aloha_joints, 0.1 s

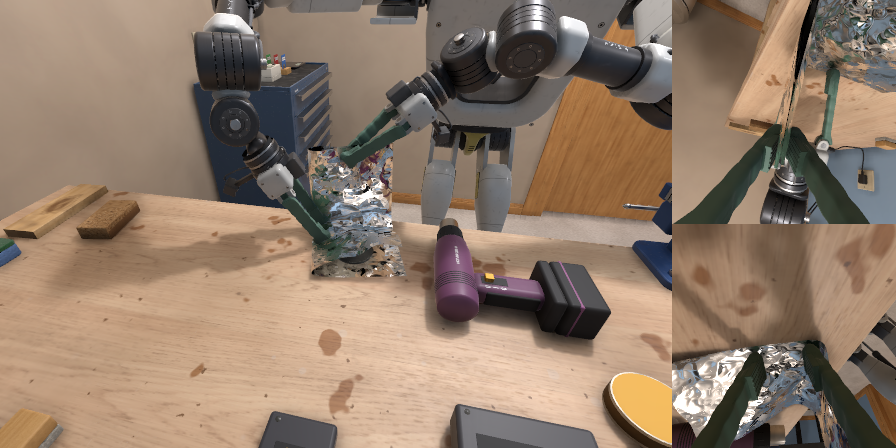R joints 116 51 -114 79 -60 34 13, 550 -367 22, -16 48 -86, -95 -31 0, 40. L joints 89 -9 -72 84 -50 -33 80, 497 -318 150, 22 -75 -63, 95 31 -4, 1. Torso joints 475. Camera 1065 -214 391, -81 -19 -56, -22 98 -1
[1.552, -0.162, -1.253, 1.468, -0.867, -0.575, 1.400, 0.01, 2.027, 0.887, -1.992, 1.377, -1.049, 0.598, 0.228, 0.32, 0.475]

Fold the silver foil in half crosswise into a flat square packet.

[1.553, -0.162, -1.252, 1.470, -0.868, -0.578, 1.402, 0.00, 2.024, 0.889, -1.993, 1.377, -1.046, 0.595, 0.226, 0.32, 0.475]
